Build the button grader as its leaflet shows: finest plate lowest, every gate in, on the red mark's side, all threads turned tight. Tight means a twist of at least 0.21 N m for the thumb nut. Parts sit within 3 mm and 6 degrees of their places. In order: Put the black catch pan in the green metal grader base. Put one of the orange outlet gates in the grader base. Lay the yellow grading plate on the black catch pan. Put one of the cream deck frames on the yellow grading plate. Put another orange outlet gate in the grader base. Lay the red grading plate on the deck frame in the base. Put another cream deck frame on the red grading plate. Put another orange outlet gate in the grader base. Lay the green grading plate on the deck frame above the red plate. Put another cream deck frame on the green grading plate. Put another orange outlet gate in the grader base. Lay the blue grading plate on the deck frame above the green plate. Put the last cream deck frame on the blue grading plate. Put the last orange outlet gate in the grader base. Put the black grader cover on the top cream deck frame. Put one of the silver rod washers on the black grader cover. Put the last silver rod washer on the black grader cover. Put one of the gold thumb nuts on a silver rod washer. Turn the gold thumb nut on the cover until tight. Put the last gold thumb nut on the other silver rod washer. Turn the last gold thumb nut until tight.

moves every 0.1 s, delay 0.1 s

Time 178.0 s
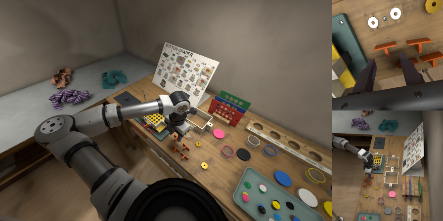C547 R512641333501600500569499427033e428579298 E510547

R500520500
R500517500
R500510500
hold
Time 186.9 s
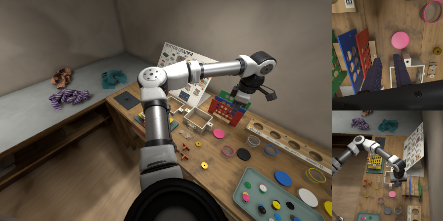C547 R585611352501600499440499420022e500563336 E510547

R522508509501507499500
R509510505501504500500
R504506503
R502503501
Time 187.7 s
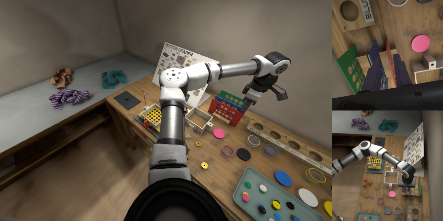C547 R594614355501600500432500427022e506565336 E510547

hold
R500506500
R500512500
R499518500
R499520500
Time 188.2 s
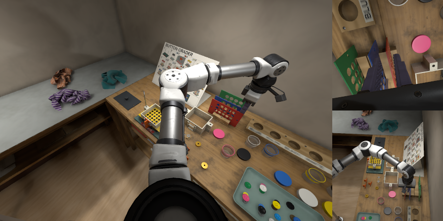C547 R594617356501600500432500427022e506566336 E510547

R499520500
R500518500
R501510500
R500503500
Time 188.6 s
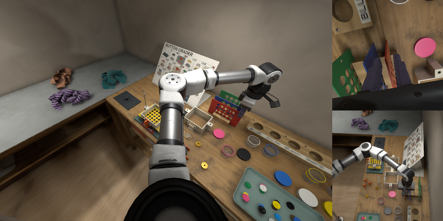C547 R594626355501600500432500427022e506570337 E510547

hold
R500500500500501500478
hold
hold
hold
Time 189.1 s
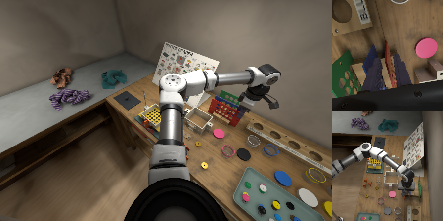C547 R594626355501600500431500427009e506570337 E510547

hold
hold
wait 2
R503495498
R506488494500499499500
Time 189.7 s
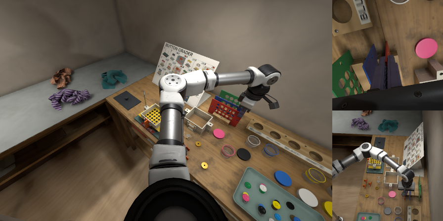C547 R595625355501600500431500427003e506570337 E510547

R510477489501497499500
R510466485502493497500e503486498
R502453484505481493500
R491443485508469487500
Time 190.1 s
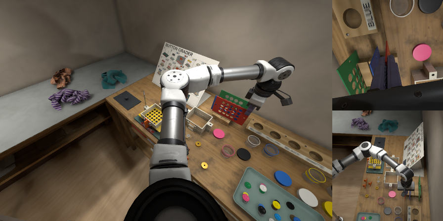C547 R597612350506600504442506419003e505563336 E510547

R482441487509464483500
R476448489508463481500
R463466496505464480500e440490487
R450483504503465478500e426506483
